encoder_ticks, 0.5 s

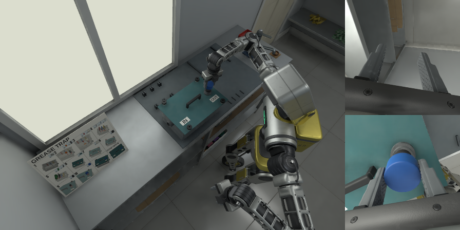R joints 102 65 -90 118 100 -97 107, 375 -263 241, 0 0 -100, -80 -60 0, 48. L joints 105 106 -82 136 100 -90 -114, 290 365 262, 29 -11 -95, -54 80 -26, 50. Torso joints 468. Base. Camera 460 562 1219, 8 -50 -86, -98 -18 1
3208,2784,1023,3393,3182,945,3269,48,3238,3259,1109,3593,3186,1023,747,50,468,0,0,2048

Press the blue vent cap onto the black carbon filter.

3159,2795,1002,3408,3132,992,3268,38,3238,3259,1110,3593,3186,1022,748,50,468,0,0,2048
